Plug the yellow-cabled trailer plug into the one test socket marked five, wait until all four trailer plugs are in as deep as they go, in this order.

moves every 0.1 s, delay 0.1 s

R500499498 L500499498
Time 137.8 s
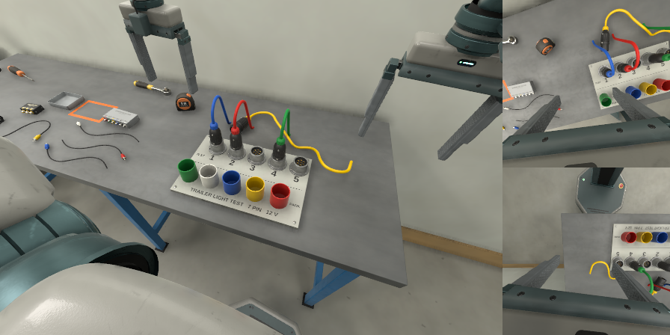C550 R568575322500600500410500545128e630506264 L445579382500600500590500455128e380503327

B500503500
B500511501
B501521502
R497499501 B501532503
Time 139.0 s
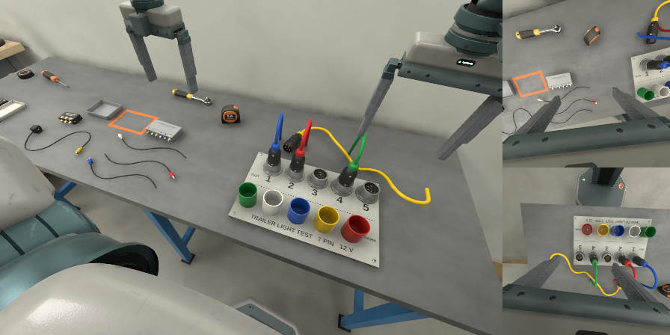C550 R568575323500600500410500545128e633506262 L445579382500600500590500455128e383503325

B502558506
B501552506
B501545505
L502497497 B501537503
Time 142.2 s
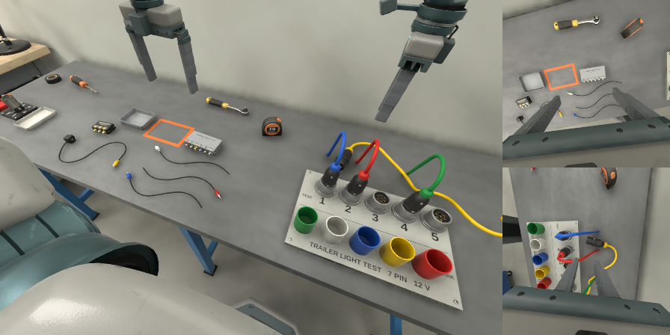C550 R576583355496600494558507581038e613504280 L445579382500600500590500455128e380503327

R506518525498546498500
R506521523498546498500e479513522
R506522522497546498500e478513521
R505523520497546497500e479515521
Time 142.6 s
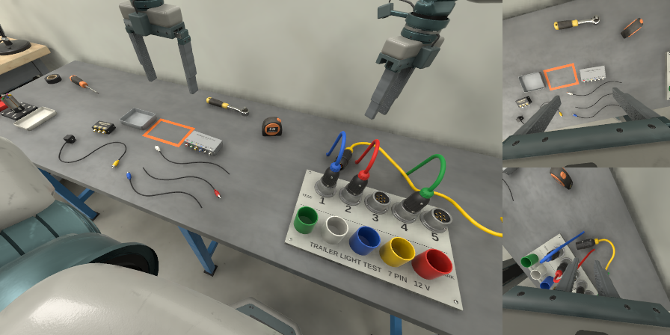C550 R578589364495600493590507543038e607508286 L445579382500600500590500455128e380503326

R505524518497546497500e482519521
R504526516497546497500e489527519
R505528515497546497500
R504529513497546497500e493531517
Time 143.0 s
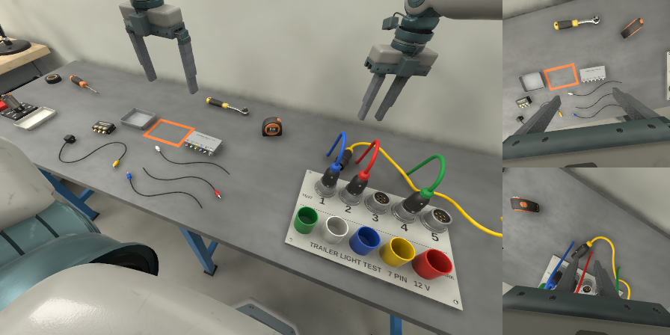C550 R579598370494599491599505486038e601515294 L445579382500600500590500455128e380503326

R503531511497545497500e494532516
R503537509497538497500
R503544508497530498500
R503545506499519498500
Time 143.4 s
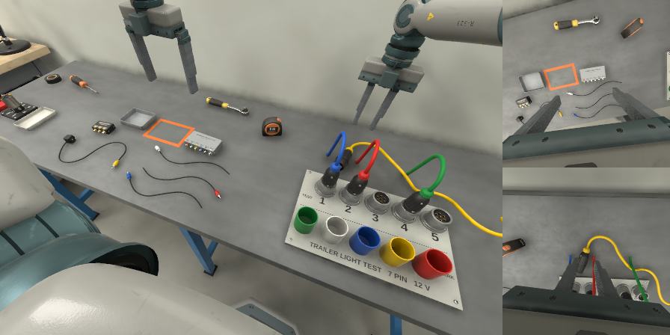C550 R580608374493599491586501448038e600522297 L445579382500600500590500455128e380503326

R501540504500510499500 L500499499
R501527501
hold
hold
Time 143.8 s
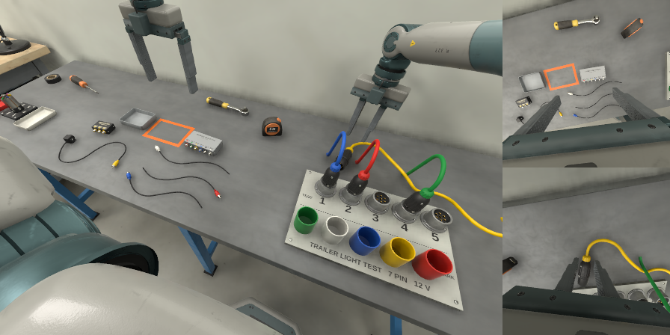C551 R581620376493599490578500438038e599531300 L445579382500600500590500455128e380503326

hold
hold
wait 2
R500498497
hold
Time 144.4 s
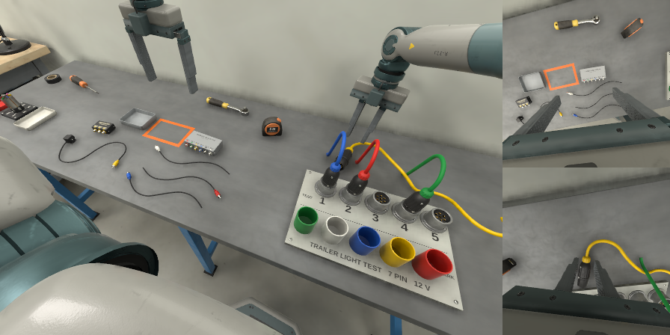C551 R581621376493599491579500438038e599531300 L445579382500600500590500455128e380503326

hold
hold
hold
R500506497
R500514497e503518503
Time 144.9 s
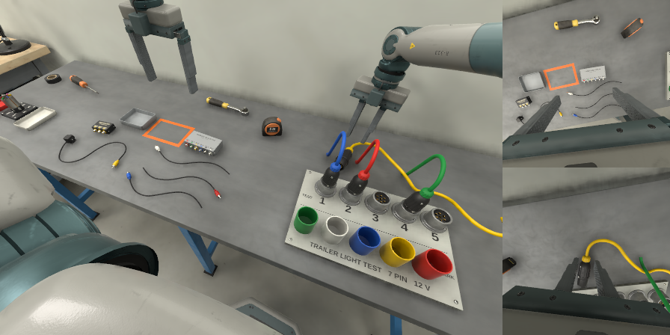C551 R581620375493599491579500438038e599531300 L445579382500600500590500455128e380503326

R499523495
R499528495
R499526496
R499523496
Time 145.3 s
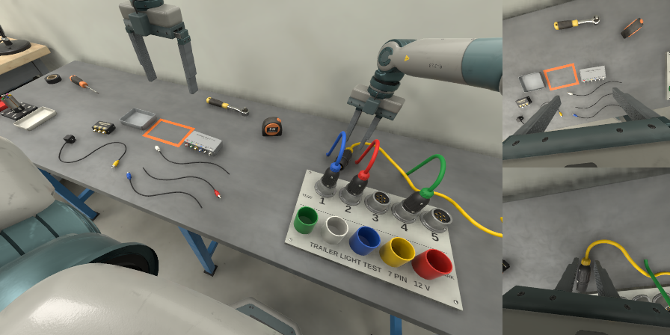C551 R580628374493599491579500438038e601535300 L445579382500600500590500455128e380503326

R499518497
R499515496
R499510497
R500505498
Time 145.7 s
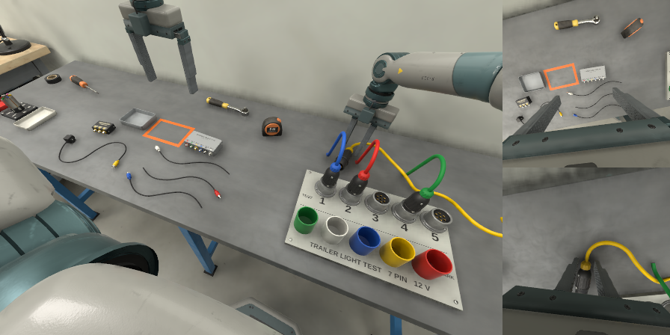C551 R580634374493599491579500438038e601539300 L445579382500600500590500455128e380503326

hold
R500500499500501500462
hold
R500499498
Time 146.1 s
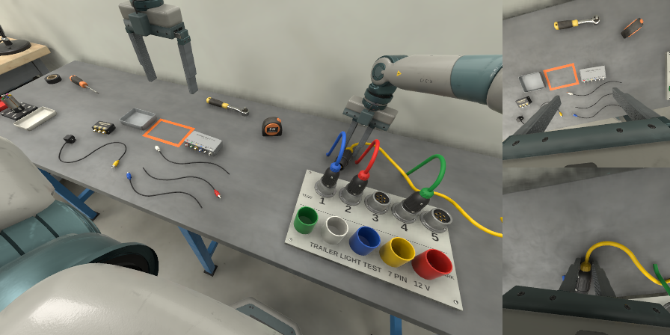C550 R580635374493599491578500438024e601540300 L445579382500600500590500455128e380503326

hold
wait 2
R500487499
R500474500501499500500
R500456502506497500500
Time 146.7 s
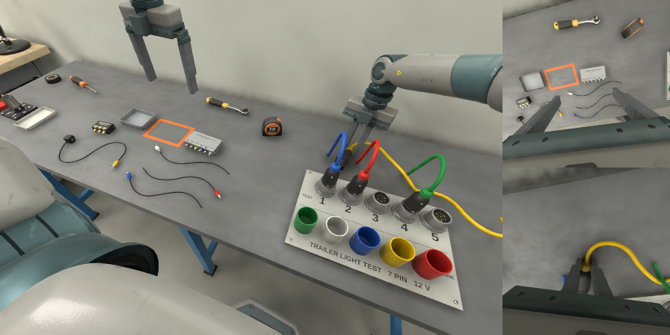C551 R580634374493599491578500437024e601540300 L445579382500600500590500455128e380503326

R500444503512494499500
R501436503519490498500
R500434502524487498500
R501433502527486498500
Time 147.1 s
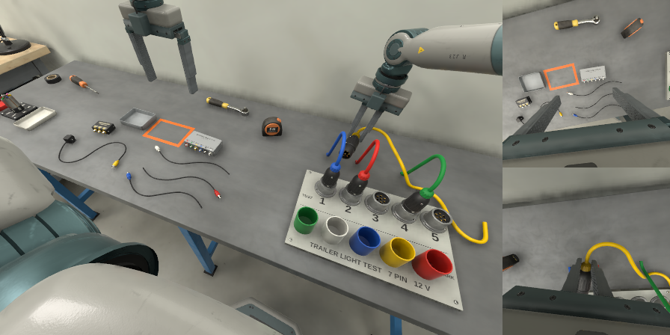C551 R580617375495600504582507444024e606527295 L445579382500600500590500455128e380503326

R501434502528485498500
R501433502528485498500e528456454
R501433501528485497500
R502433500528485497500
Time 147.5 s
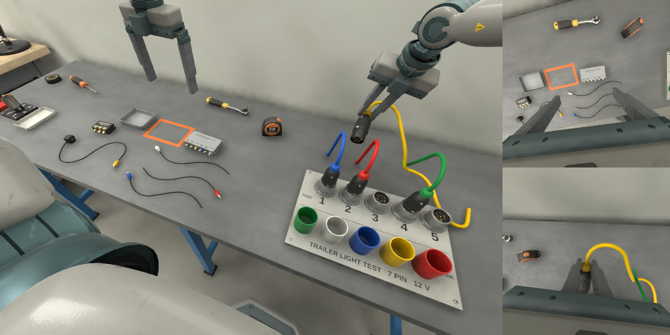C550 R580594377494593537591520464024e618507277 L445579382500600500590500455128e380503327

R502434499529485497500
R504434498529484497500
R505434497529484497500
R506433495529485497500e528493453
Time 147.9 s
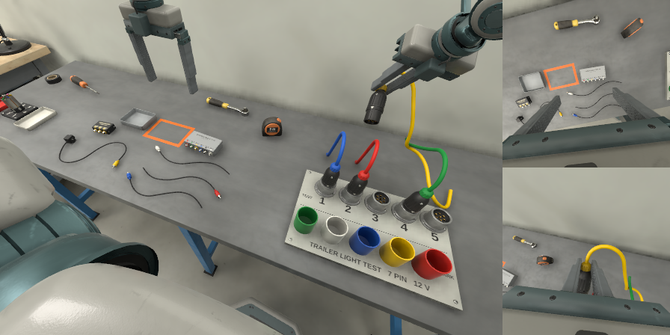C550 R581576377490579560596524484024e625500265 L445579382500600500590500455128e380503327

R507435494528485497500e527498455
R507444493524487498500e525503461
R507456493519489498500e521507470
R505472494513493499500e514507482
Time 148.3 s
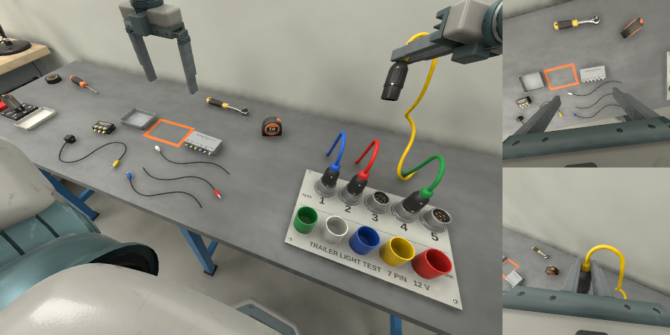C550 R583556376481559578597523506024e634498250 L445579382500600500590500455128e380503327

hold
hold
hold
hold
